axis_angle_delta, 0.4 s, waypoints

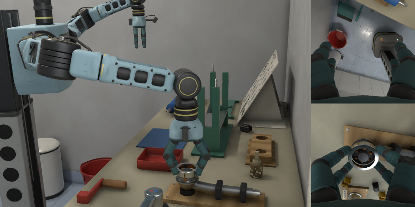R 483 -502 85, 0 0 -100, 98 -21 0, 44, tips 19 -29 130, 19 30 131, -19 30 131, -19 -29 131. L 402 404 316, 0 0 -100, 0 -100 0, 112, tips 19 66 131, 19 -66 131, -19 -66 131, -19 66 131. Base. Camera 357 -1327 485, 6 96 -26, 100 -7 -4

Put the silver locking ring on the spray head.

right position: 0.0 -0.1 -1.0; rotation: -0.03 0.04 1.00 1.0; gripper: 2.9; thumb: 0.0 0.7 -0.1; index: 0.0 -1.3 -0.3; middle: 0.0 -1.3 -0.3; ring: 0.0 1.2 -0.3
left position: 0.0 0.0 0.0
base: 0.0 0.0 0.0
